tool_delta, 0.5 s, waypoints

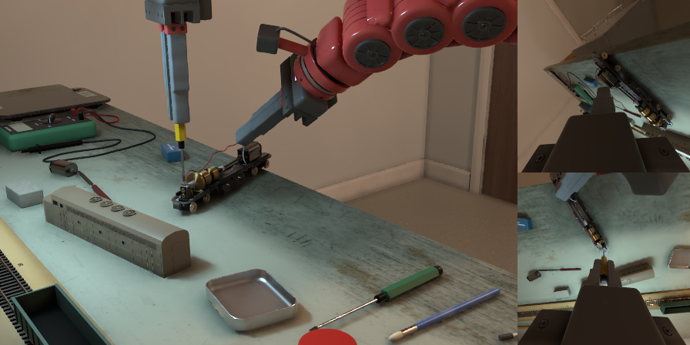R -95 167 713, 0 100 0, 39 0 -92, 10. L -23 231 835, -62 62 48, 1 61 -79, 0. Camera 1140, -1 32 95, 100 3 0

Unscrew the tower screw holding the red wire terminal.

R500499500500500627491 L502502502499501500501
